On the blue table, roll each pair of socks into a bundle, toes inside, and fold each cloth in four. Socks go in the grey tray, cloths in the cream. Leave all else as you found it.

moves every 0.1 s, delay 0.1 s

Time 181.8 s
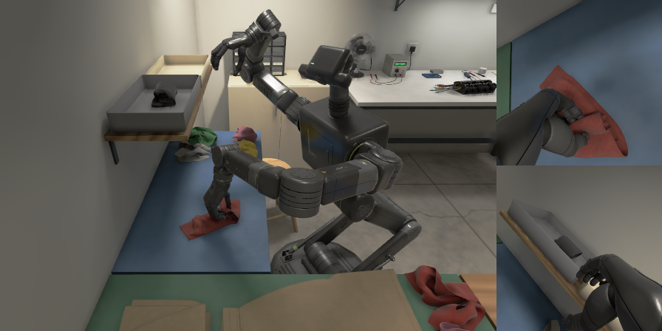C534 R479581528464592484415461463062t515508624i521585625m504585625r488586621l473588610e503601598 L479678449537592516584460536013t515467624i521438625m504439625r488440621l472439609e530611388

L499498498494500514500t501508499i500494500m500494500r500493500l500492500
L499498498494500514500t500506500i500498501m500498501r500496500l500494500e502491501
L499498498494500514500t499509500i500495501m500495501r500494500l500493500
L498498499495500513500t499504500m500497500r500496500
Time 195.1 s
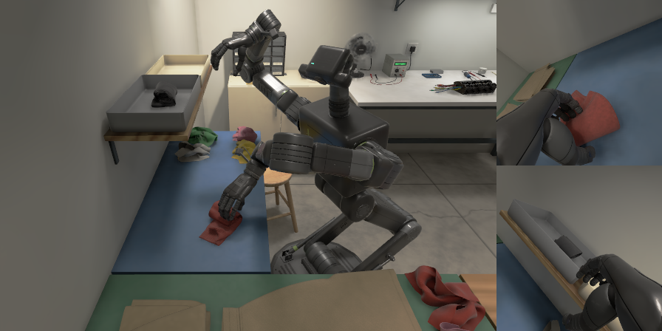C534 R479581528464592484415461463062t515508624i521585625m504585625r488586621l473588610e503601598 L485679449487599488572517568058t515490624i521417625m504417625r488416621l472414609e525596406

L500506499499500501500t500495500i499502500m500501500r500506500l500506500
L499502498t500497500m500502500r500502500l500501500
L499501497499500502500t500499500m500500501r500505500l500505500
L499501497498500502500t500495500i500503500m500502500
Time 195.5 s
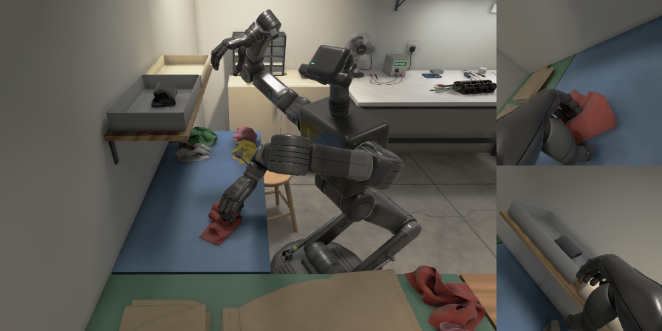C534 R479581528464592484415461463062t515508624i521585625m504585625r488586621l473588610e503601598 L484681449486598487571519567054t515487624i521418625m504418625r488420621l472418609e524598406

L499501497498500502500t501490499i500505500m500503500
L498502496498500502500i500505499r500502500l500502500e498505500
L499501497t501488498i500507499m500504499r500503500l500503500e498507499
L499500497500500500500t500489498i500508499m500505499r500504500l500504500
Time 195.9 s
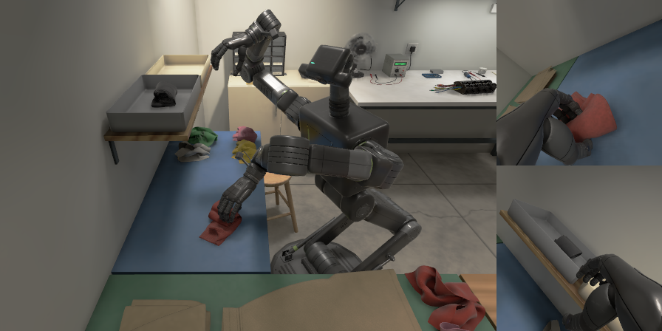C534 R479581528464592484415461463062t515508624i521585625m504585625r488586621l473588610e503601598 L483681447483597485571523567042t516479624i521422625m504421625r488423621l472422609e524599407

L499499497t500491499i500507500m500505500r500504500l500504500
L499498498501500499500t500493499i500506500m500504500r500504500l500504500
L500499498t500495499i500506499m500504500r500504500l500504500
L500499498501500499500t500495499i500506499m500504500r500505500l500504500
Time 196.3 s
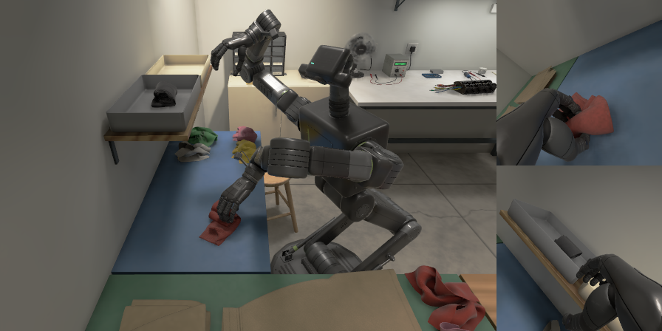C534 R479581528464592484415461463062t515508624i521585625m504585625r488586621l473588610e503601598 L482681446484598485571522567025t516468622i521429625m504427624r488429621l472427609e524599406

L499498497503500496500t500495499i500506499m500504500l500504500
L498498497506500494500m500503500r500503500
L498498497507500493500t500496500i500505500m500503500r500503500l500503500
L499498497508500492500t500496500i500505500m500503500r500503500
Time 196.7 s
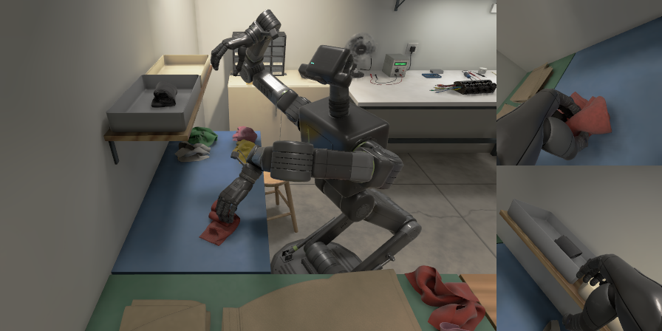C534 R479581528464592484415461463062t515508624i521585625m504585625r488586621l473588610e503601598 L482681446490599490572514568019t516466622i521433624m504431624r488433622l472431609e526599402

L499498497508500492500t500495499m500503500l500502500
L499498497508500492500t500494499i500506499m500504500r500503500l500503500
L499498497507500492500r500503500
L499498497507500493500t500494499i500506499m500503500r500503500l500503500
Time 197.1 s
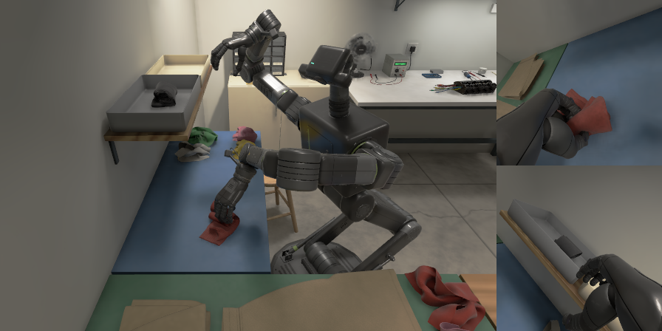C534 R479581528464592484415461463062t515508624i521585625m504585625r488586621l473588610e503601598 L481680445502600502572498569015t516465622i521435625m504434624r488436622l472434609e529600396

L499499498507500494500t500493498i500506499m500503500r500503500
L500499499506500494500t500492498m500503500l500502500
L501495499506498493500i499506498m500503499r500502500e503501495
L502492499508496492500t500491497i499506498m500503499r500502500l500502500e505499493
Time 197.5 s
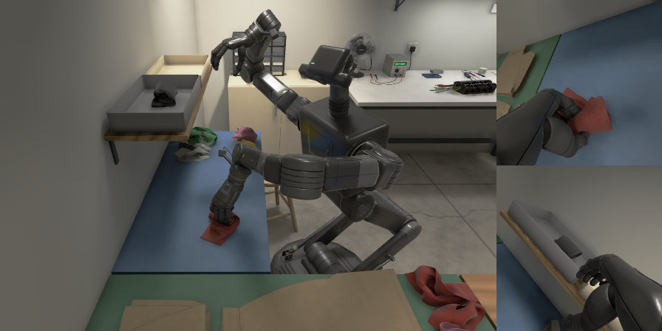C534 R479581528464592484415461463062t515508624i521585625m504585625r488586621l473588610e503601598 L481679445511599511571484568013t516465623i521436625m504436625r488438622l472437609e530602392

L502490498509495492500i500507498m500503499r500502500
L502489498509495492500
L502488498509495492500i500506499
L501490498509496492500
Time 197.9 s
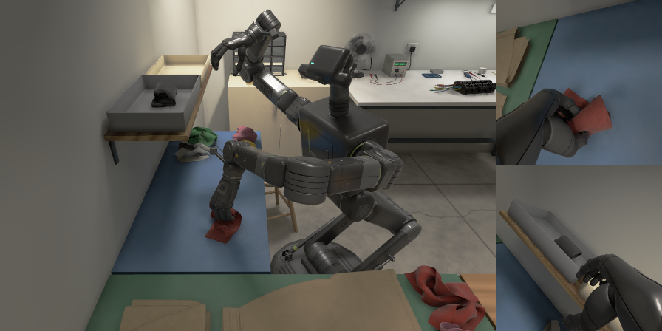C534 R479581528464592484415461463062t515508624i521585625m504585625r488586621l473588610e503601599 L482675445522594525563467570012t516464623i521437625m504437624r488440622l472439609e533602388

L498494493508496493500m500503500
L495498489508495493500i500506498r500501500
L494500487509495493500t501491497i500507498l500501500
L493501487509495494500t501490497r500502500
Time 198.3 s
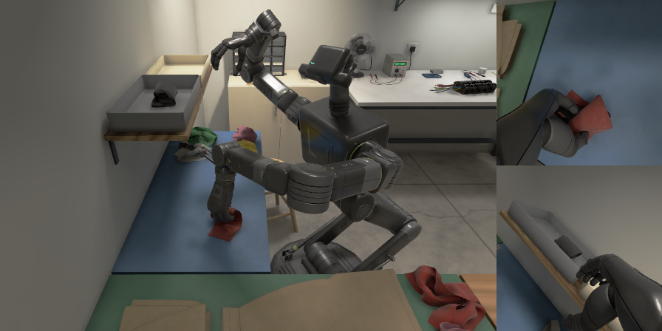C534 R479581528464592484415461463062t515508624i521585625m504585625r488586621l473588610e503601599 L481673443529589536555454569012t516464623i521437625m504437625r488440622l472439609e534605385

L493500487508495494500m500503499
L493501487508495494500
L493505486507495495500
L493508486506496496500
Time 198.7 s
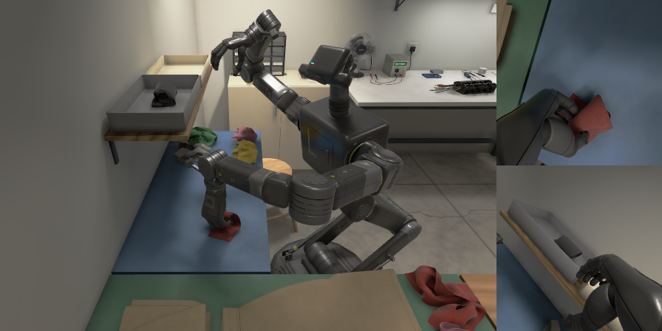C534 R479581528464592484415461463062t515508624i521585625m504585625r488586621l473588610e503601599 L477673437534579551544439566012t516465623i521438625m504438625r487441622l472440609e535610382

L493510485506496497500
L494509486505497498500
L497505491503498498500
hold
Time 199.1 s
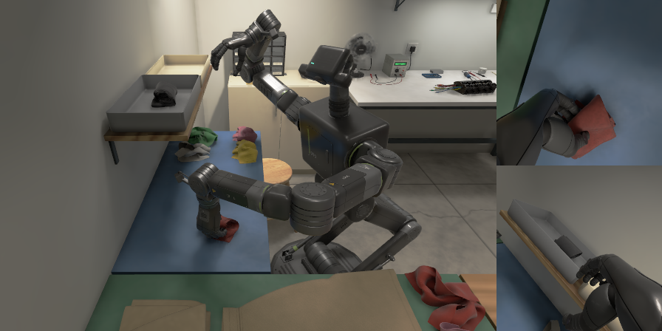C534 R479581528464592484415461463062t515508624i521585625m504585625r488586621l473588610e503601599 L474677432535573558538432563012t516465623i521438625m504438625r487441622l472440609e536616380

L501500500
hold
hold
hold
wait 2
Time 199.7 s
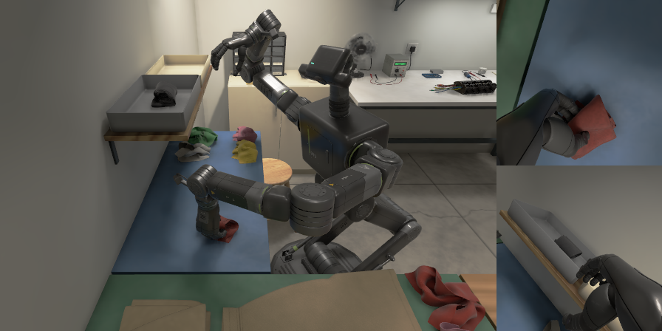C534 R479581528464592484415461463062t515508624i521585625m504585625r488586621l473588610e503601599 L474678432535573559537431563012t516465623i521438625m504438625r487441622l472440609e535617380

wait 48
L502499497500499501500e501497499
L504499494499497501500e505494496
L504499492499496501500
L504499493498497501500
L503498495494498503500
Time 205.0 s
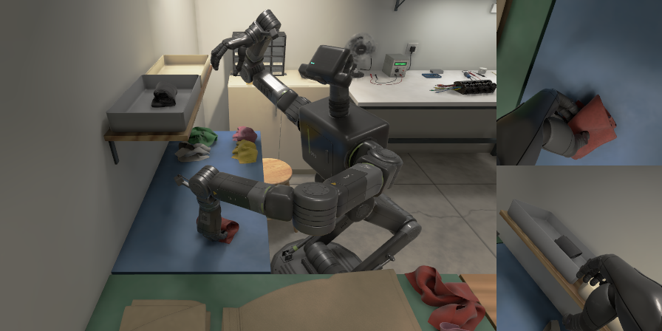C534 R479581528464592484415461463062t515508624i521585625m504585625r488586621l473588610e503601599 L474678430532573560535432565012t516465623i521438625m504438625r487441622l472440609e537615379

L501497498490499505500r500501499
L501497500488500507500
L501497500487501507500t500491497
L501497499487500507500t500493498i499505499m500502500
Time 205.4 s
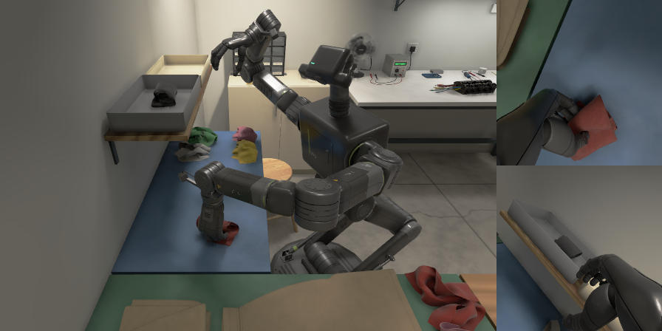C534 R479581528464592484415461463062t515508624i521585625m504585625r488586621l473588610e503601599 L474678428526583550538444573012t516465623i521438625m504438625r487441622l472440609e537611379

L501497499488500507500t500494499i499504499
L501498499488500507500t500497499i500503499m500501499r500499500l500499500
L500498498487500507500t499502501i500500499m500499500r500495500l500495500
L500498497486500507500t499508501i500496500m500495500r500491500l500492500
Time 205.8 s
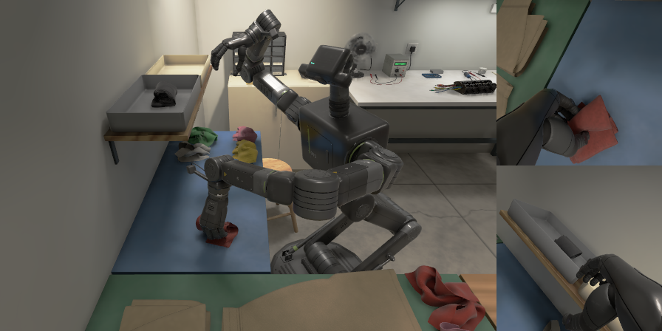C534 R479581528464592484415461463062t515508624i521585625m504585625r488586621l473588610e503601599 L474677427517593534543462582013t516465624i521437625m504438625r487441622l472439609e537606382

L500497497486500507500t499506501i500498500m500497500r500494500
L500498497487500507500t500510500i500494500m501493500r500493500l501492500
L500498497487500507500t500505500i500498500m501498500r500498500l501497500e493490514
L499499496489500505500t500507499i500496500m500496500r500496500l500496500
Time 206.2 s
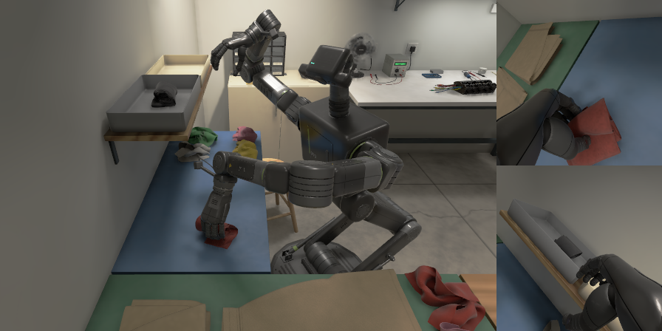C534 R479581528464592484415461463062t515508624i521585625m504585625r488586621l473588610e503601599 L473677425507599514546484587025t515473625i521433625m504433625r487433622l472431609e534602386

L498499495491500504500t500505500m500499500
L498500494492500504500t500505500i500497500m500498500r500497500l500497500
L498499493492500505500t500504500m500498500r500497500l500497500
L498499494493500505500
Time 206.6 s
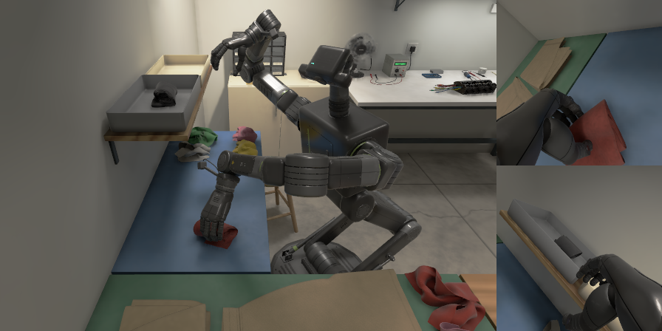C534 R479581528464592484415461463062t515508624i521585625m504585625r488586621l473588610e503601598 L472677423501600500547499589036t515480624i521429625m504429625r487429622l472427609e532600390

L499498494493500504500t501503500i500497500m500496500r500496500l500496500
L499492495i500497500
L499486496500501500500t501502500i500496500m500496500r500496500l500496500
L499483496502501499500t500502500i500496500m500497500r500497500l500497500e508490495
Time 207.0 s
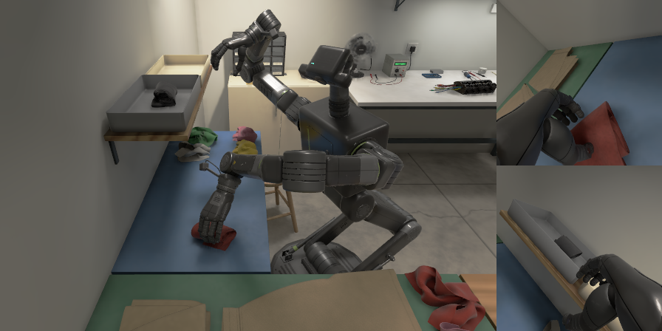C534 R479581528464592484415461463062t515508624i521585625m504585625r488586621l473588610e503601598 L470675420495599490546512588044t515485624i521426625m504426625r487425622l472423610e531599392

L500483498503501499500i500496500m500497500r500497500l500497500e507491496
L503486505502502499500t500504500i500493500m500493500r500494500l500494500e504492500
L507490512501502499500t500501500i500497500m500497500r500497500l500497500
L509493516501501499500t500506500i500493500m500493500r500493500l500493500
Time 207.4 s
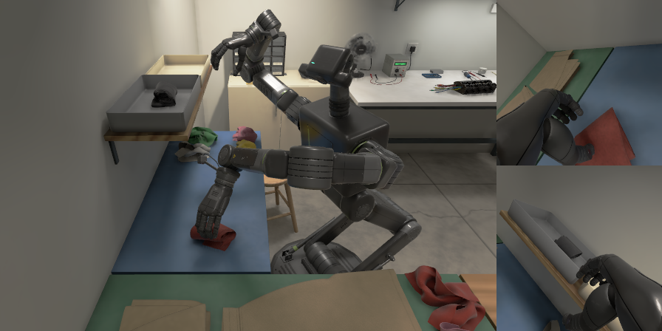C534 R479581528464592484415461463062t515508624i521585625m504585625r488586621l473588610e503601599 L470669420496600493548508587051t515487624i521421625m504421626r487421622l472418610e534595391

L509492516502501499500t500502500i500498500m500498500r500498500l500498500
L509492516t500507500i500493500m500493500r500493500l501496500
L509493515501501500500t500509500i500491500m500490500r500490500l500493498
L506496509m500491500l500492497
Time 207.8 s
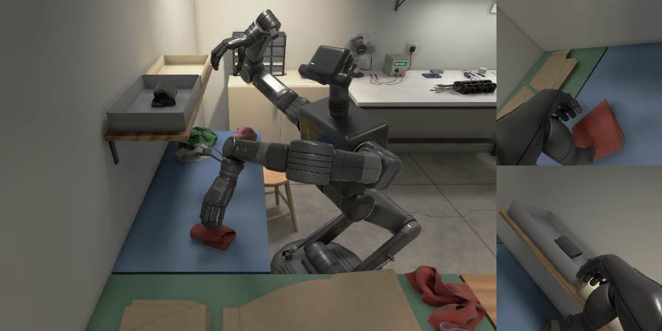C534 R479581528464592484415461463062t515508624i521585625m504585625r488586621l473588610e503601598 L474666428497600495550506587061t515491624i521415625m504415626r487415622l472413610e534593393

hold
hold
Ll501501501
Lt500502500i500498500m500498500r500498500l501500500
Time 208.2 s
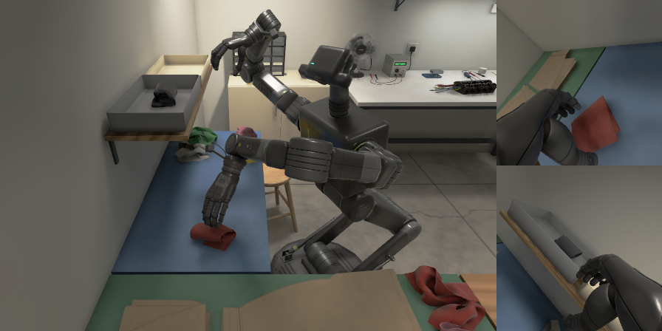C534 R479581528464592484415461463062t515508624i521585625m504585625r488586621l473588610e503601598 L475665430497600495550506586077t515499624i521407625m504407626r487406622l472406607e533593394

L499502497501500499500t500503500i500497500m500497500r500497500l500499500
L498505494t500502500m500498500r500498500l499497499
L497506493t500505500i500495500m500495500r500496500l499495498
L497506493501499500500t500502500i500498500m500498500r500498500l500497499
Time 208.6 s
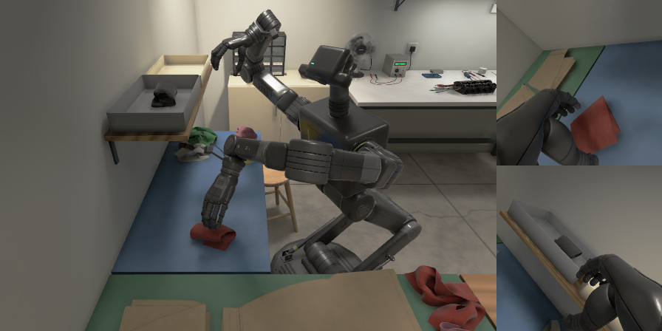C534 R479581528464592484415461463062t515508624i521585625m504585625r488586621l473588610e503601598 L474667429498600496550504586083t515502624i521405625m504404626r487404622l472404607e533594393

L497506493t500506500i500494500m500494500r500494500l500495497
L498506492501499500500t500502500i500498500m500497500r500497500l500498499
L498506492t500506499i500496500m500493500r500494499l500495497
L497507494i500497499e500501499
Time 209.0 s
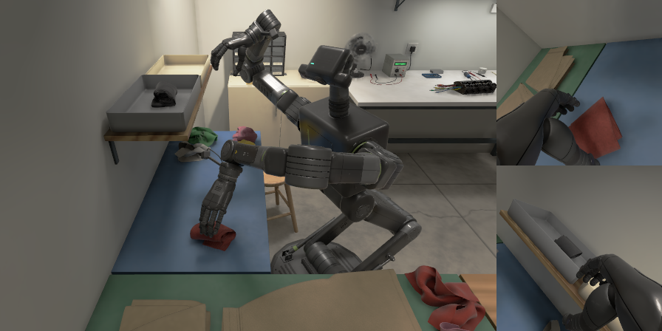C534 R479581528464592484415461463062t515508624i521585625m504585625r488586621l473588610e503601598 L473669426498600497550503587093t515507624i521399625m504400626r487399622l472400605e533596391

L498510497501500500500
L500513499l500499500
L502516499
L501515499
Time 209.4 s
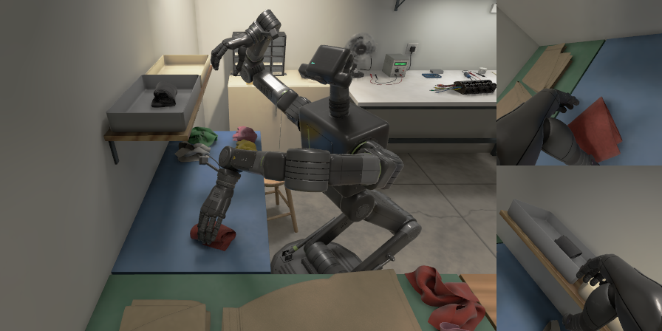C534 R479581528464592484415461463062t515508624i521585625m504585625r488586621l473588610e503601599 L471674424499600498549502587096t515511623i521395624m504395626r487395621l472396602e532598391

L501515500
L502514500
L502508500
L501502500
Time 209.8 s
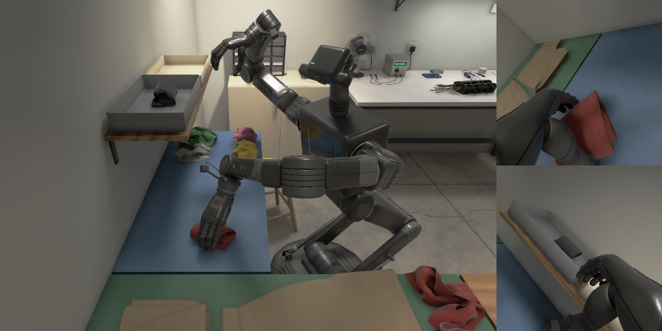C534 R479581528464592484415461463062t515508624i521585625m504585625r488586621l473588610e503601599 L471681424499600498549502587096t515511623i521395624m504394626r487395621l472396603e531602391

hold
L501499499t500498501i500502501m500502500r500502500l500501501
Li500505502m500500499r500506500l500504502
Lt500493502i500508502m500502500r500507500l500505503
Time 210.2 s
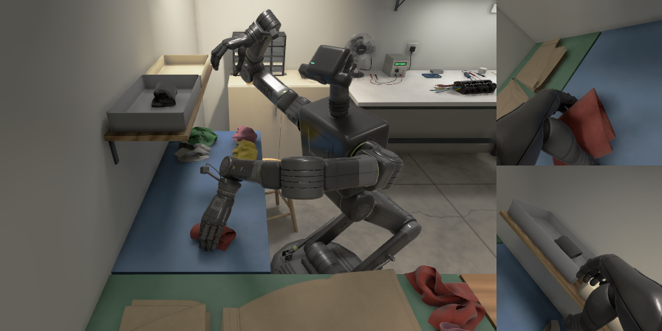C534 R479581528464592484415461463062t515508624i521585625m504585625r488586621l473588610e503601599 L471682424499600498549502587096t515511623i521396625m504395626r487396621l472397603e531603391

Lt500498501i500501500m500499500r500501500l500501500
Lt500497500i500500499m500503500r500500501l500499499
Lt500499500i500498499m500501500r500502500l500501500
Lt500494501i500502500m500502500
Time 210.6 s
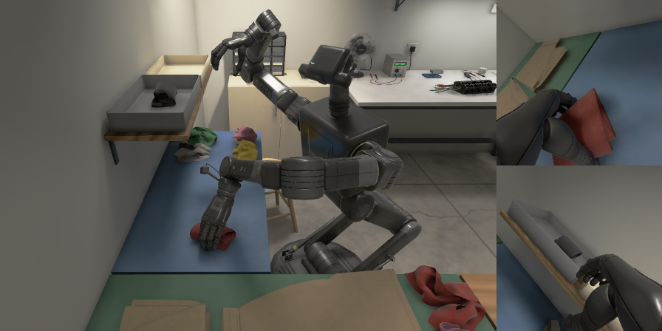C534 R479581528464592484415461463062t515508624i521585625m504585625r488586621l473588610e503601599 L471682424499600498549502587094t515507624i521400625m504397625r487399622l472401605e531603391

Lt500499500i499500500m500503500r501500500l500499500
Lt500498501i500503501m500501500r500502500l500502501
Lt500502500i500499500m500502500r500498500l500499500
Lt500500501i500502500r500503500l500503501
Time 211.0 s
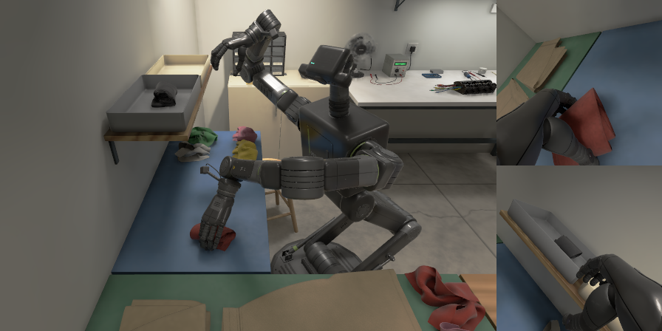C534 R479581528464592484415461463062t515508624i521585625m504585625r488586621l473588610e503601599 L471682424499600498549502587090t515505625i521401626m504399625r488402621l472401605e531603391

Lt500496501i500503500m500502500l500502501
Lt500499499i500502500m500504500r500501500l500501500
Ll500499500
hold
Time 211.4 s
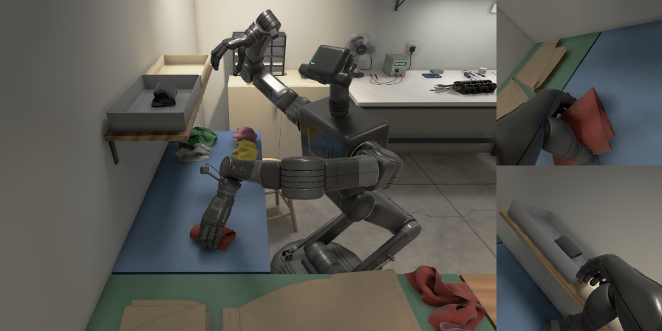C534 R479581528464592484415461463062t515508624i521585625m504585625r488586621l473588610e503601599 L471682424499600498549502587084t515502626i521404626m504402625r487404621l472404606e531603391

Lt500501500i500501500m500501500r500503500l500502501
Lt500494501i500505500m500503500r500507500l500506502
Lt500498500i500500499m500501500r500502500l500502501
Lt500496500i500499500r500502500l500501501
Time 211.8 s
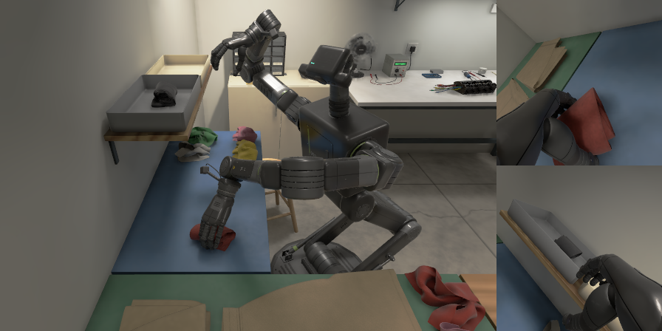C534 R479581528464592484415461463062t515508624i521585625m504585625r488586621l473588610e503601599 L471682424499600498549502587083t515503625i521405626m504404625r487406621l472405607e531603391

Lt500492500i500502500m500502500r500501500l500501501
Lt500488501i500506501m500504500r500503500
Ll500502501
Lt500492500i500505500m500504500r500503500l500503501
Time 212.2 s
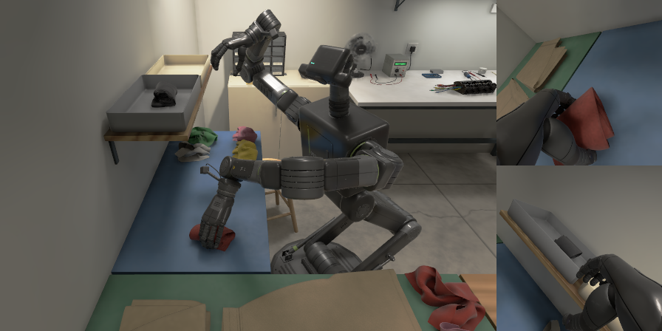C534 R479581528464592484415461463062t515508624i521585625m504585625r488586621l473588610e503601599 L471682424499600498549502587072t515494625i521408626m504406625r487409621l472408608e531603391

Lm500503500r500503500
Lt500496499i500503500m500504500r500503500l500503501
Lt500495499i500505500m500505500r500505500l500504500
Lt500494499i500506500m500506500r500506500l500506500
